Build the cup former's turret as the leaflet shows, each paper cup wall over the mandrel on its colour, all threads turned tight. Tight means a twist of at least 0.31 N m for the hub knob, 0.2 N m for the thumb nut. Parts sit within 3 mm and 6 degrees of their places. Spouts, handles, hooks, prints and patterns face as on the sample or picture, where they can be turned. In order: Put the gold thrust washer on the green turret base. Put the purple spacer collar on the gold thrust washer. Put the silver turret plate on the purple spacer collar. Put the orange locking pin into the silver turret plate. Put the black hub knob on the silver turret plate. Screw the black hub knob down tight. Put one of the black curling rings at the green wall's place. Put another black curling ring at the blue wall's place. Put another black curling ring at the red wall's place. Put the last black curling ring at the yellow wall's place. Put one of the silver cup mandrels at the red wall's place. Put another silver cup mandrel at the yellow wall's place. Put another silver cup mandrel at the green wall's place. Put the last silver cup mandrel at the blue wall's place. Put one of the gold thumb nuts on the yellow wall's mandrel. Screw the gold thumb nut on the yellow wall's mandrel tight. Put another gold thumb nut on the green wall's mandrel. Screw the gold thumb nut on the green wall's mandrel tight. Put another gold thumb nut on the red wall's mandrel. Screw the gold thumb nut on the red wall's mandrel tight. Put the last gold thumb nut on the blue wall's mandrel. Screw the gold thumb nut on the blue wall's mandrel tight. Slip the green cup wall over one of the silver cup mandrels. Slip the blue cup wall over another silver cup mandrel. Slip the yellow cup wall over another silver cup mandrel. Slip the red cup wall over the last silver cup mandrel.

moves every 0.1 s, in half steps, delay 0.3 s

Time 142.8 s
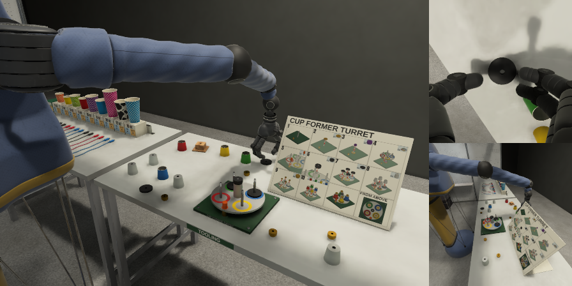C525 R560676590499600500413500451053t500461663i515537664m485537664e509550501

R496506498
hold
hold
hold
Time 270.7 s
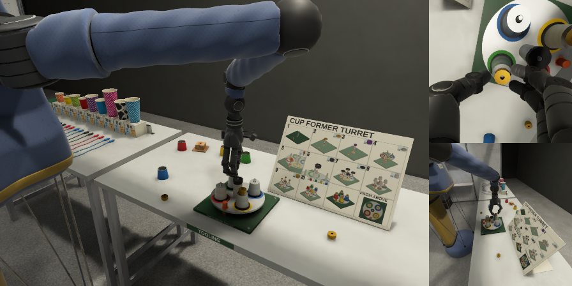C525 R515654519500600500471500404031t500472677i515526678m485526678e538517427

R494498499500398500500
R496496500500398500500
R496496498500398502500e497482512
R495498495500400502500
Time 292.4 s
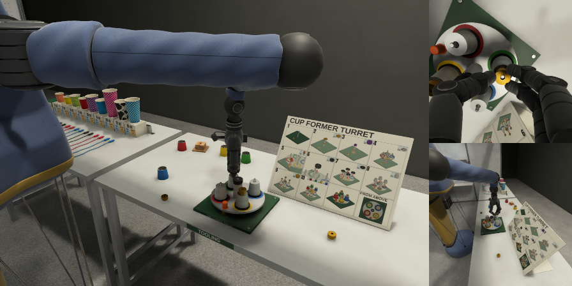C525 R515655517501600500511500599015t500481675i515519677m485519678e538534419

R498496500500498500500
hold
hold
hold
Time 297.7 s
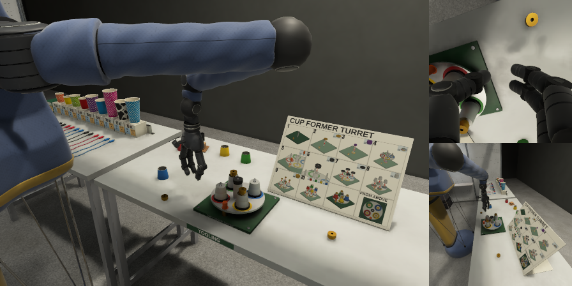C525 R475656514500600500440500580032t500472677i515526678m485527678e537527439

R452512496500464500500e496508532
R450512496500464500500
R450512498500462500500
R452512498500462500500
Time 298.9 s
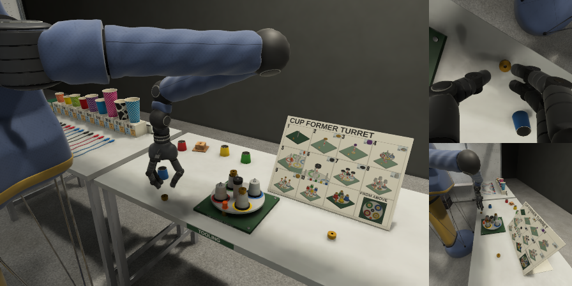C525 R447666513500600500401500514032t500472677i515526678m485527678e531536463

hold
hold
R496506500
R496516500
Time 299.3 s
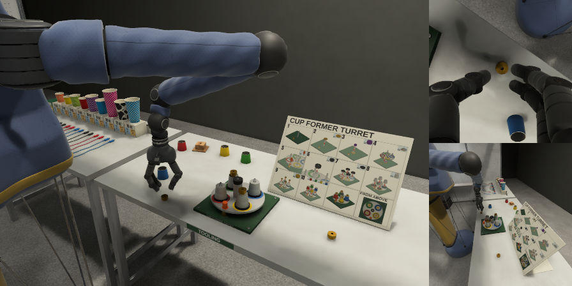C525 R446668513500600500401500511032t500472677i515526678m485527678e530537465

R496530500
R498538500
R498538500502502498500
R498530500
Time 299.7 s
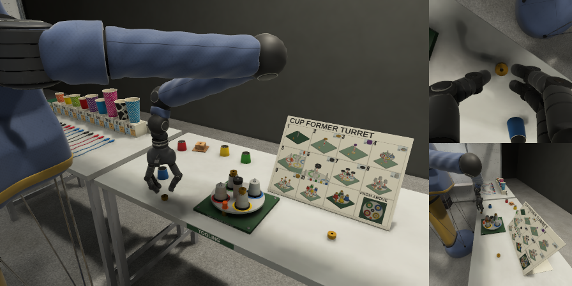C525 R446671513500600500401500511032t500472677i515526678m485527678e530539465

R496518500e503512494
R496508500e505504493
R498500500e503500492
hold
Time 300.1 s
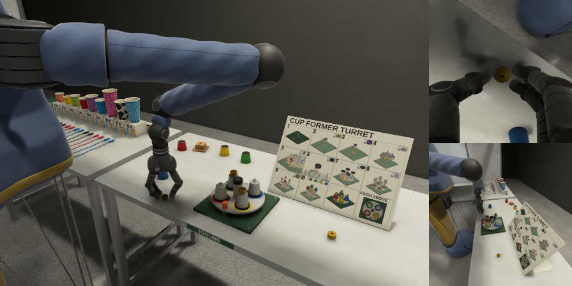C525 R446679513500600500401500512032t500472677i515526678m485527678e529545465

hold
hold
Rt500505500i500494500m500494500
hold
Rt500505500i500494500m500494500
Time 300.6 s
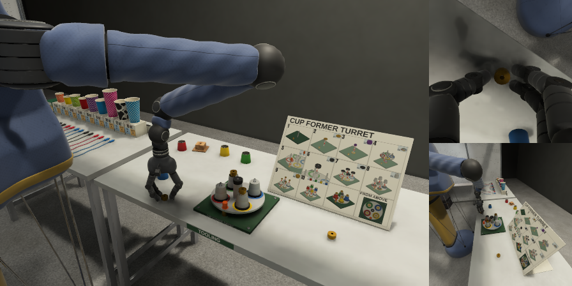C525 R446680513501600500401500512032t500472677i515526678m485527678e529545466

Rt500505500i500494500m500494500
Rt500505500i500494500m500494500
Rt500499500i500499500m500497500
Rt500504498i500496498m500497498
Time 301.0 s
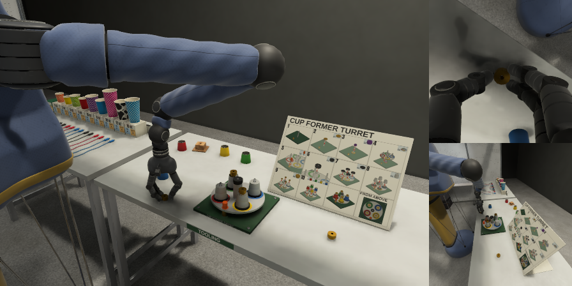C525 R446680513500600500401500512021t500477677i515521679m485521679e529545466

Rt500508497i500494497m500495497
Rt500512496i500492497m500493497
hold
R498494500500498500500i500492497
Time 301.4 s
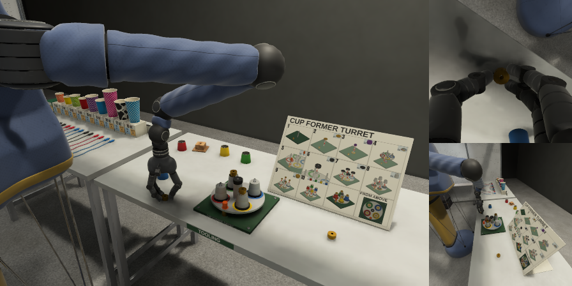C525 R446680513500600500401500512019t500477677i515519679m485518678e529545466

R500486498500496500500
R508474497500492500500
R519466494500486500500
R529464492500478500500
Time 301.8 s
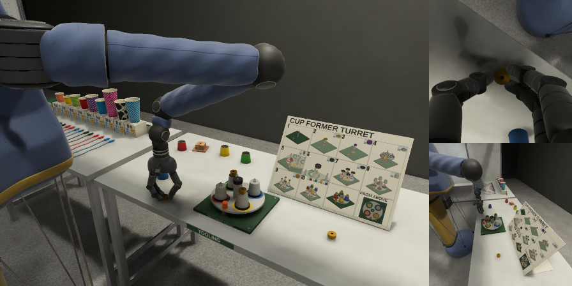C525 R446679513500600500401500511017t500479677i515519678m485518678e529545465

R542462489500470500500
R550464486498466500500e522462438
R552466486500464500500e516462437
R552468486500462500500
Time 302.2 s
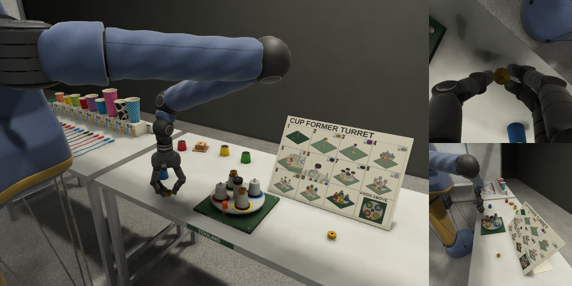C525 R452673511500600501400500498017t500479677i515519678m485518678e531540460

R552468486500462498500
R554466487498462498500
R552468486498464498500
R552468488500464500500e507472440
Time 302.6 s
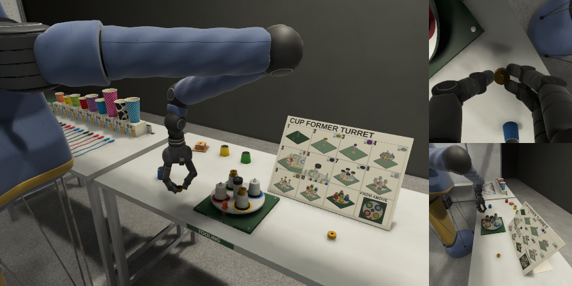C525 R463666508500600501404500471017t500479677i515519678m485518678e535532447

R552468488500464500500
R554468487500462500500
R552470484498462498500
R554466487500462498500
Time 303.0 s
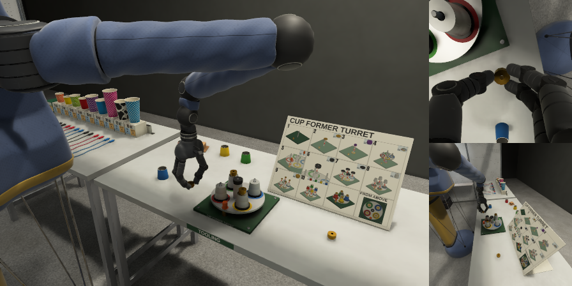C525 R475659506500600501416500446017t500479677i515519678m485518678e537526435

R552466488500464498500
R552468486500464500500
R550470486498464500500e498486451
R548476488500466498500e498484455
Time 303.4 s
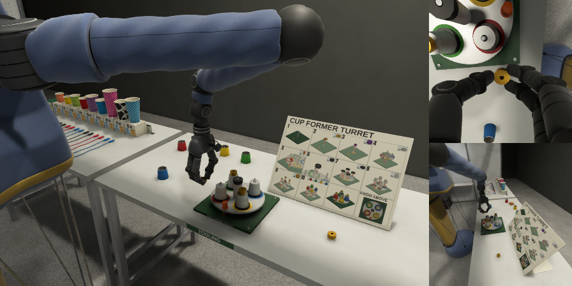C525 R487653503500600501434501425017t500479677i515519678m485518678e538522423

R539484491500470498500
R527492491498480500500
R515500496498488500500
R506500499500494498500
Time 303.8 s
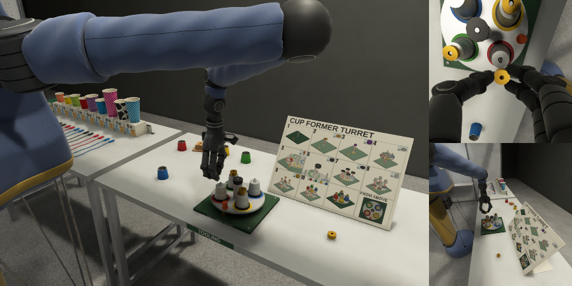C525 R498648500500600501455501410017t500479677i515519678m485518678e538518412

hold
hold
hold
R498500500
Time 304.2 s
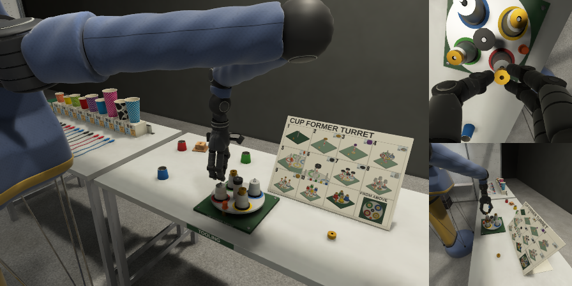C525 R502648499500600500463500407017t500479677i515519678m485518678e538518409

R498504498
R496508498
R496508498
R496508500
R496506500
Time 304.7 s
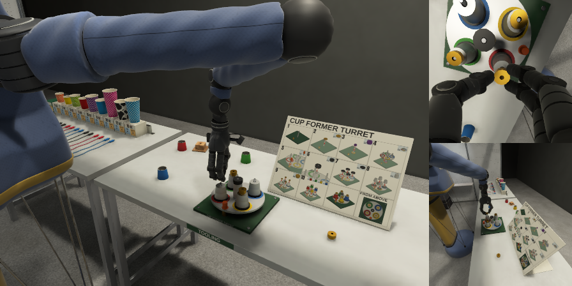C525 R502649499501600500463500407017t500479677i515519678m485518678e538518409

R498506500
R498506500
R498506500
R496508500
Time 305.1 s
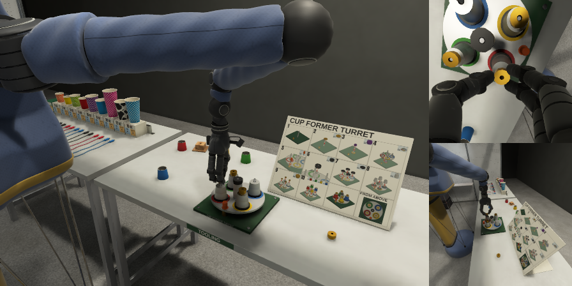C525 R502651499500600500463500407017t500479677i515519678m485518678e538519410

R496508500
R496506500
R496504500
R496502500502500500500
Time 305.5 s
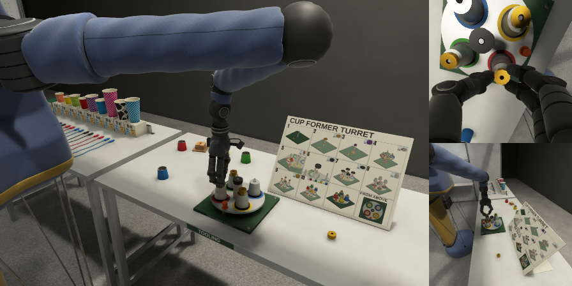C525 R502653499501600500463500407017t500479677i515519678m485518678e538520410

R498496500
R498496500500500500500
hold
hold
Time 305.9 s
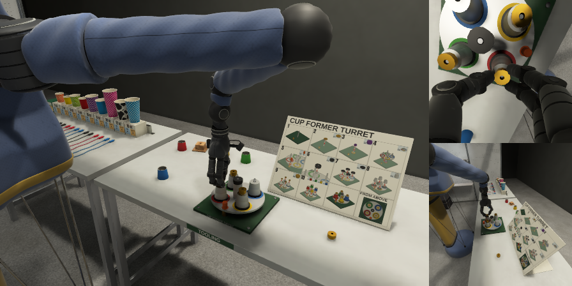C525 R502655499501600501463501407017t500479676i515519678m485518678e538521410

hold
hold
R496498500500502498500t500511496i500491497
R496498500500512498500m500492498
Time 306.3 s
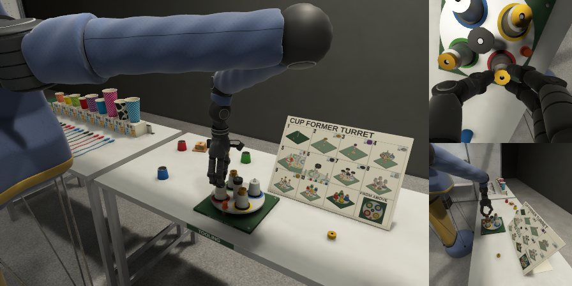C525 R502654499500600500463501407017t500479676i515519678m485518678e538521410

R498496500502544500500t500512495i500490497
R498496500502578500500
R500498498502596500500e499508492
R498498498500598500500
R498496498500598500500
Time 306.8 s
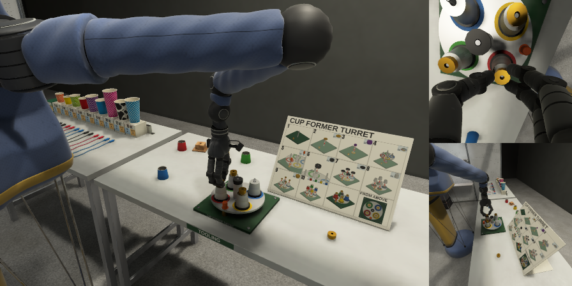C525 R502654499501600501451501413017t500479676i515519678m485518678e538522410

R498498498502598500500e499508490
R498498498502600500500
R498498498500598500500
R498498498500598500500
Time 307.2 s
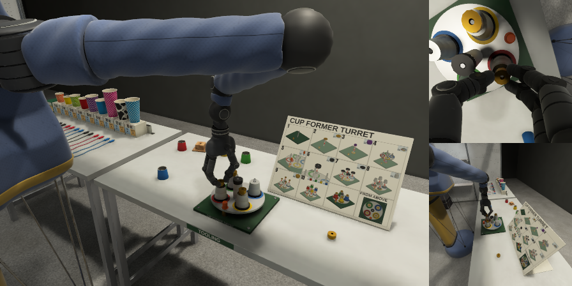C525 R502654499501600500406501466017t500479676i515519678m485518678e538524409

R496498500502596500500e499506492
R496498498502598500500
R496498498500598500500
R496498498500598500500
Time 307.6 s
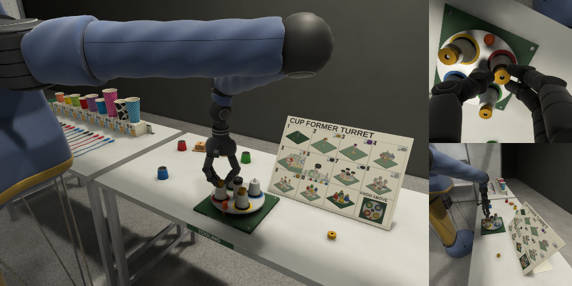C525 R503654498501600501407500537017t500479676i515519678m485518678e538525407

R496498500500598500500e499506494
R496498500500598500500
R496498500500598500500
R496498500502598500500e499508494
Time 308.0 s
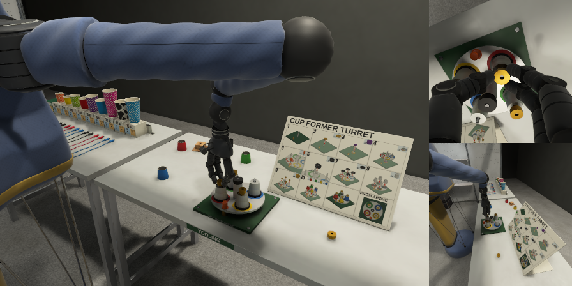C525 R502654498501600501454500589017t500479676i515519678m485518678e538527406

R496498500502598500500
R496498500500598500500
R496498500500598500500e500508498
R496498500500576500500
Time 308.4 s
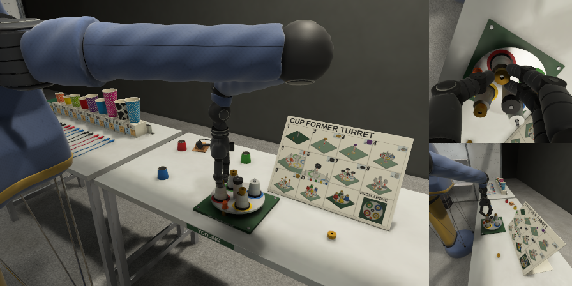C525 R502655498501600501525499597017t500479676i515519678m485518678e538528406

R496498500500538500500
R498498500500510500500
hold
hold
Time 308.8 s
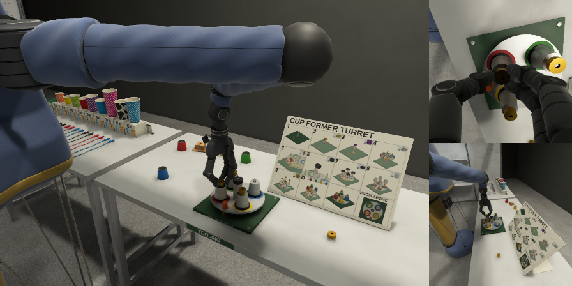C525 R502655498501600501579499561017t500479676i515519678m485518678e538529406

R498496498500498500500t500506498i500495498m500496498
R496496498500496500500t500499500i500499500m500499500
R496494500500488500500t500498500i500501500m500502500
R494492499500476500500t500497500i500503500m500503500
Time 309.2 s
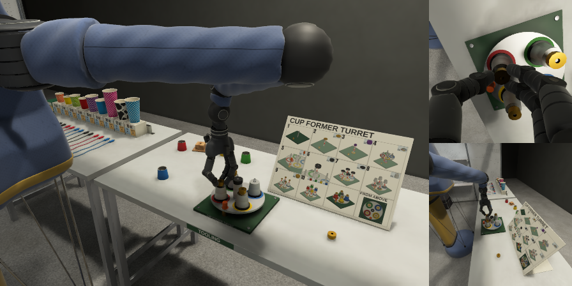C525 R502655498501600501582499557017t500479676i515519678m485518678e538529406

R494492497500448500500t500497500i500504500m500504500e500494498
R496492498500420500500t500496500i500506499m500508500e500492500
R498494500500406500500m500507499e500494500
R500496500500402500500i500502499
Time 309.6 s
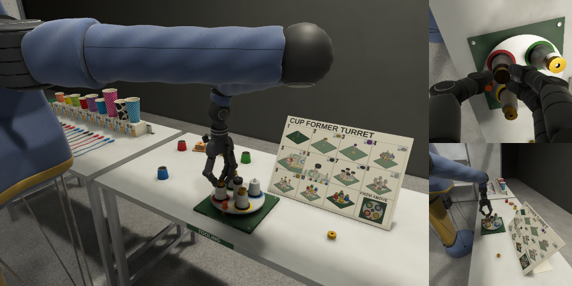C525 R501654498501600501573499568023t500476676i515522679m485520679e538529405

R500498498500402500500m500501500
R500498498500402500500e498494498
R502498500500404498500m500499500
R500496502500404498500
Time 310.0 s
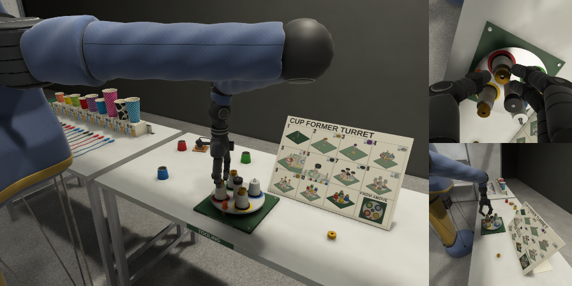C525 R502654498500600501514499599032t500473676i515526678m485527678e538527405

R500494502498404500500e502492502
R498498500498404500500
R500498502500402500500
R498500502500404500500e500494498
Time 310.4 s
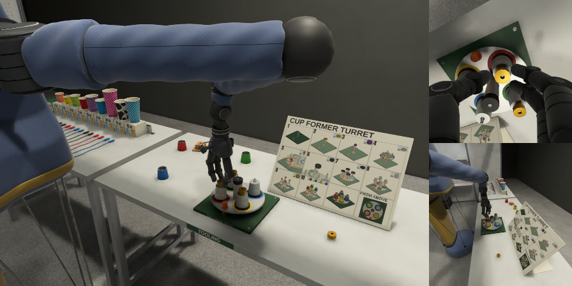C525 R502654498500600501446499584031t500473676i515526678m485527678e538527405

R500496502500402498500
R498496502500404498500
R496496501500404500500e500494500
R496496503500404500500
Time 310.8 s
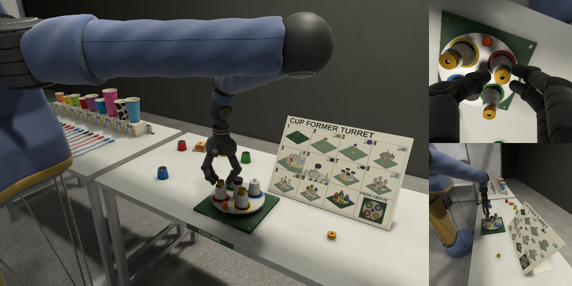C525 R503654498500600501404500528031t500473676i515526678m485526678e538525407

R496496503500404500500
R496498501500404500500e500492502
R496496501500402498500
R496496501500402498500
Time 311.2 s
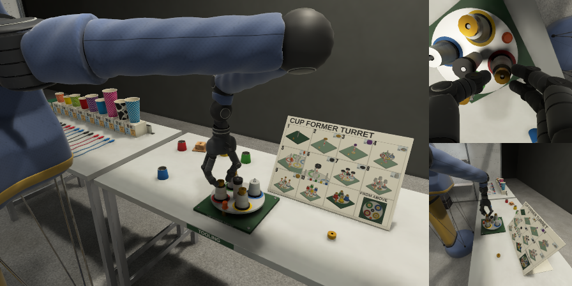C525 R503654499500600501409500458031t500473676i515526678m485526678e538523408

R494496501500402500500e500494500
R494498499500402500500
R494498499500404500500
R494498499500404500500e500492500
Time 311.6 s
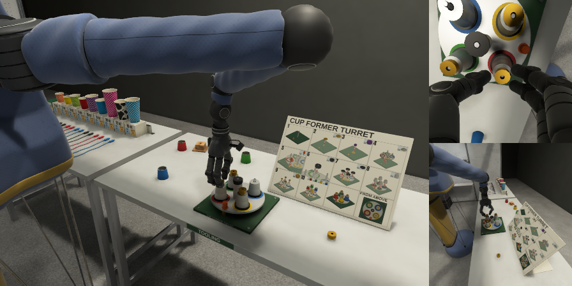C525 R502654499500600501460501408031t500473676i515526678m485526678e538522409

R494498499500404498500
R494498499500402498500
R494498497500402500500e498496502
R496498498500404500500
